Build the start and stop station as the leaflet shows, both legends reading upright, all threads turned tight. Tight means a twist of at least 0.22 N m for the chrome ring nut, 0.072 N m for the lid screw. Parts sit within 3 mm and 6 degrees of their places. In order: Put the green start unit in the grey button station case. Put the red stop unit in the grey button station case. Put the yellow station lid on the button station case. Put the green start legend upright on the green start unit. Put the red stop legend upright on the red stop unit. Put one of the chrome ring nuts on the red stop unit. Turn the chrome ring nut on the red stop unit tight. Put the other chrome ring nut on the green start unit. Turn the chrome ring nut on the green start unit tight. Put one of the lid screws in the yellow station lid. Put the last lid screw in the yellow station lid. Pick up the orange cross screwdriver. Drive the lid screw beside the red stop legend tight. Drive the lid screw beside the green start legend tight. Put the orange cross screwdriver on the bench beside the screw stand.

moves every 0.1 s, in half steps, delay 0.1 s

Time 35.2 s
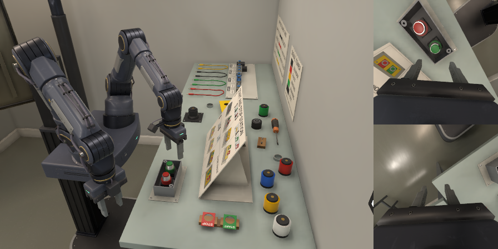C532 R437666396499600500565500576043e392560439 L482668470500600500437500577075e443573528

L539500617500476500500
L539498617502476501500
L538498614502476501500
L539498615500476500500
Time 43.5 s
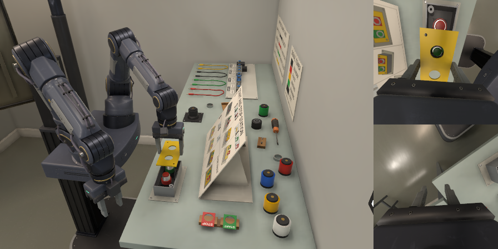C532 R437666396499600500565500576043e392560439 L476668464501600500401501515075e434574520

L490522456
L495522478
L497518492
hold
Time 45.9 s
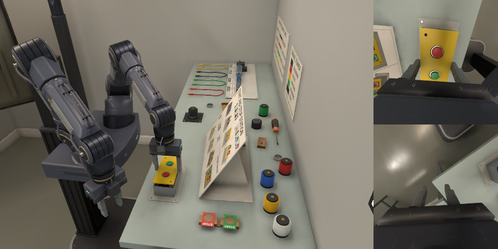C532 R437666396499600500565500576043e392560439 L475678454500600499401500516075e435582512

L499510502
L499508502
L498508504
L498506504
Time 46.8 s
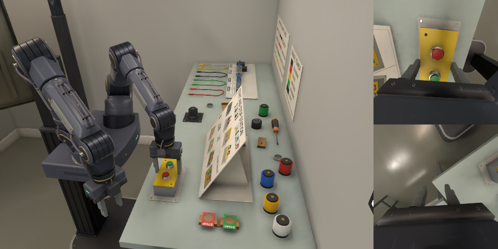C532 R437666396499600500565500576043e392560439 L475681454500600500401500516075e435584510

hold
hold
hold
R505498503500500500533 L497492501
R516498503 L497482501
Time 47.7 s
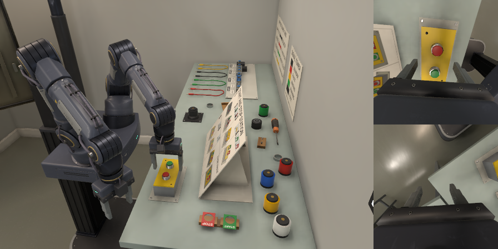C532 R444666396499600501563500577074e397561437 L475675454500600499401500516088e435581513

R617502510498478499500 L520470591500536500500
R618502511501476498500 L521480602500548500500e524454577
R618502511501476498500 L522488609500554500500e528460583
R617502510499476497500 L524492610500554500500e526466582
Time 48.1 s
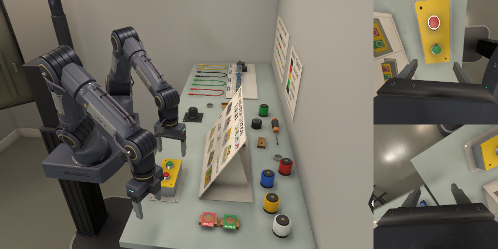C532 R468667398499600500552500586076e413566434 L479669471500600499408500540088e437571526

R618502511498476499500 L523494612503554499500e522472581
R618500511498476499500 L523494612503556499500e520476580
R617502510501478498500 L524496610500556500500
R617502508501476498500 L524494610500554500500
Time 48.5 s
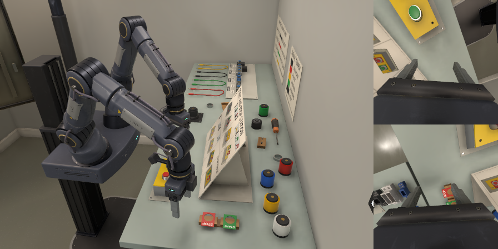C532 R493667399499600500536500593076e430575432 L484667493500600500431500572088e442565544

R617508508499476497500 L524496610502554501500
R613514508499480497500 L522496605502552501500
R598524508499484497500 L520496595502542501500
R572536507498490499500 L518496581500528500500
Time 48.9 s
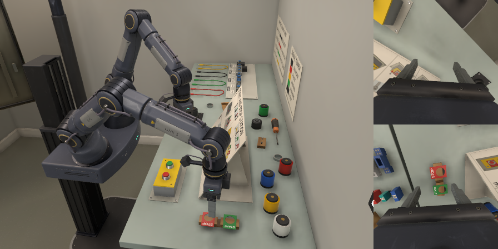C532 R517669401500600500520500598076e448591432 L490667515500600500463500593088e444562560

R543536502499496497500 L513496559501514498500
R520530500499498497500 L506496540
R504516500 L503498521
R499506502 L499500511500500500500
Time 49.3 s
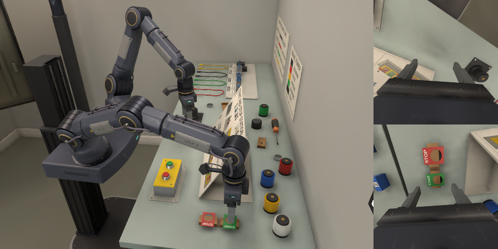C532 R528677401500600500516500599076e457604432 L493666528500600500476500597088e443561569

hold
hold
L500498500
hold
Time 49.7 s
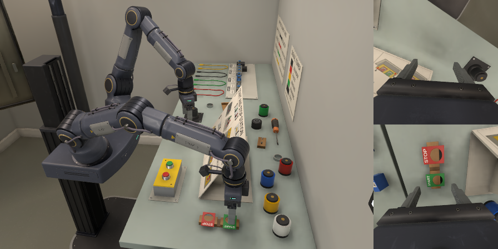C532 R528678401500600500515500599076e457605432 L493666530500600500476500597088e443561569

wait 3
L497500501
R497498501
hold
hold
R495506502
R493518501
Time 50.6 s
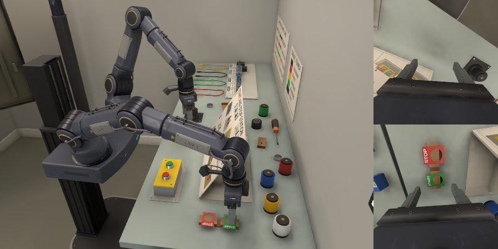C532 R528678401500600500515500599076e457604432 L493666530500600500476500597088e443561569

R493532501500502500500
R493540501
R495540502
R496532500
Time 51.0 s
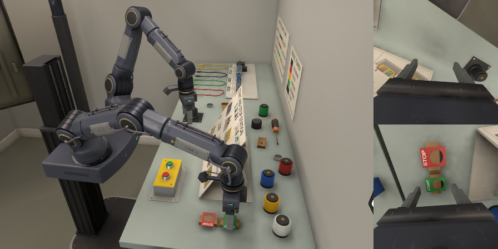C532 R527685401500600500516500599076e457605432 L493666530500600500476500597088e443561569

R497522501
R497512501
R499504502500500500500
hold
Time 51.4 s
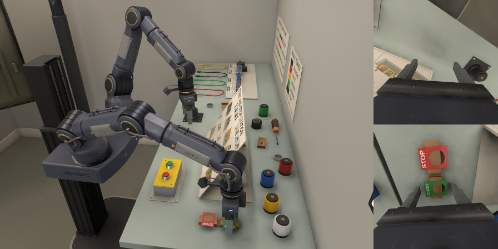C532 R527690401500600500516500599076e458607431 L493666530500600500476500597088e443561569

hold
R497498501500500500474
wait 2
R498498504
hold
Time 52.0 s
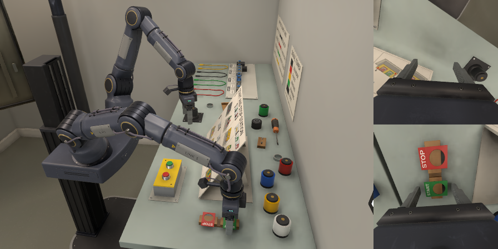C532 R527690401500600500516500599071e458608431 L493666530500600500476500597088e443561569

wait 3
R497498501500500500494
hold
hold
R499488502
R497472501
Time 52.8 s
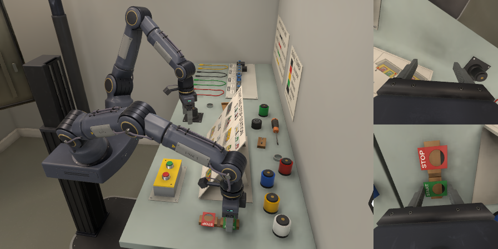C532 R527690401500600500516500599055e458608431 L493666530500600500476500597088e443561569

R497448501500496500500
R495428497500492500500
R490416493500482500500
R480420486500472500500
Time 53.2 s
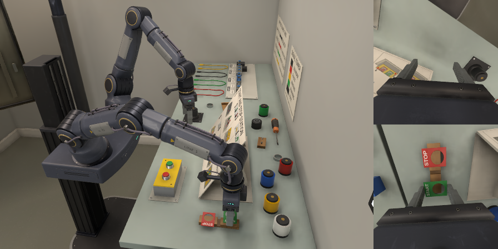C532 R527681401500600500514500599055e457604432 L493666530500600500476500597088e443561569

R468442479500466500500
R458468476500468500500
R449486496500466500500
R441494528500462500500
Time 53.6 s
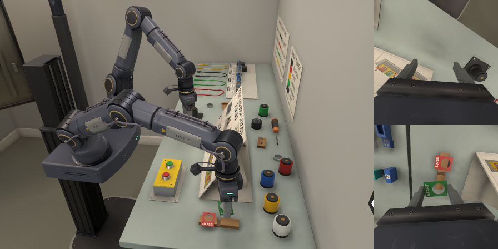C532 R521669397500600500492500600055e451597430 L493666530500600500476500597088e443561569

R437496561500454500500
R435496580500448500500
R436496592500444500500
R440496596500442500500
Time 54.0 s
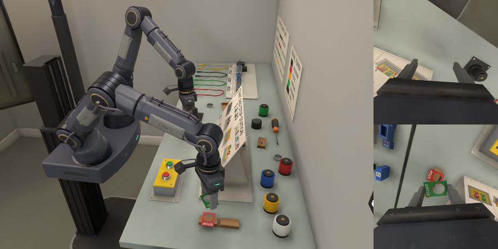C532 R509668407500600500461500592055e439582431 L493666530500600500476500597088e443561569

R441496598501442503500
R442496597501444503500
R442496597500442500500
R440498596500442500500
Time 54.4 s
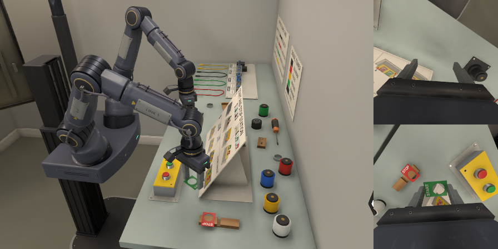C532 R497668427500600500427500568055e428572435 L493666530500600500476500597088e444561569

R440498596502442501500
R444500593502446501500
R448504588500456500500
R453508578500466500500
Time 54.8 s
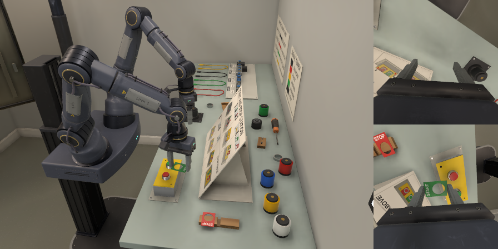C532 R486668447500600500405500533055e420566438 L493666530500600500476500597088e444561569

R463516560502480501500
R474522543502490501500
R485522524
R494518508
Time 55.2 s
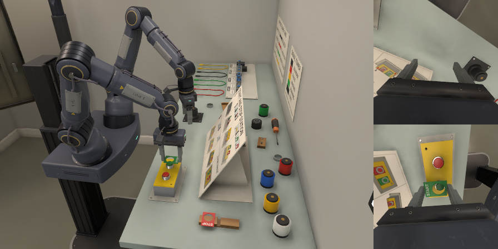C532 R478671460500600500401500516055e419565440 L493666530500600500476500597088e444561569

R497510501 L498498499
hold
hold
hold
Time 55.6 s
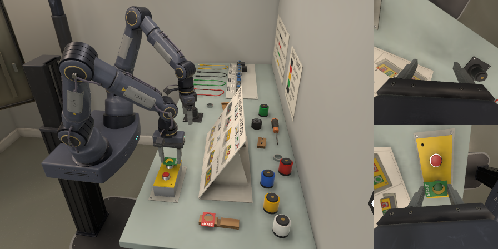C532 R477674461500600501401500516055e420565441 L493666529500600500476500597088e444561569

R498500499498500499500
R500502500
R500506500
R500508500
R500510500
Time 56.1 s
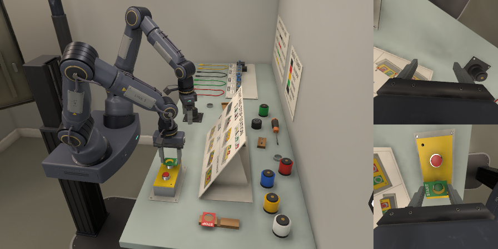C532 R478674461500600500401500516055e421565441 L493666529500600500476500597088e444561569

R499510502
R497510501
R497510501
R498510499
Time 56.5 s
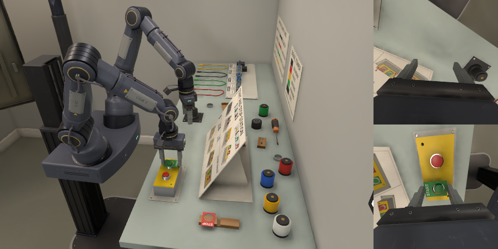C532 R478677461500600500401500516055e422566441 L493666529500600500476500597088e444561569

R498510499
R497510501
R499510502
R499508502
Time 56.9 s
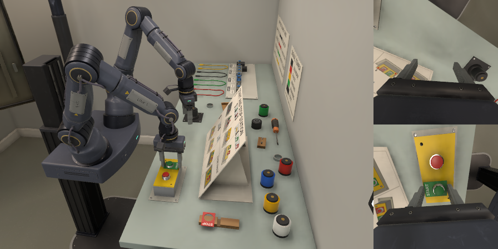C532 R478679461500600500401500516055e424567441 L493666529500600500476500597088e444561569

hold
R497498501
hold
hold
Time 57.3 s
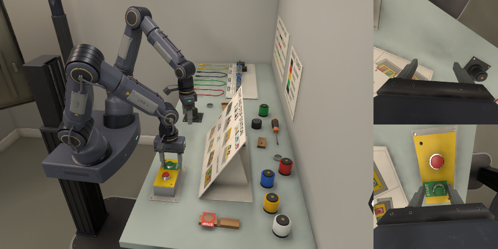C532 R478679461500600500401500516055e424567441 L493666529500600500476500597088e444561569

hold
hold
hold
R498498499500500500512
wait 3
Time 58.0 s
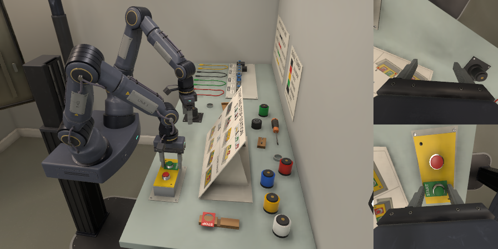C532 R478679461500600500401500516055e424567441 L493666529500600500476500597088e444561569

hold
hold
R499494502
R499484502
R499468497
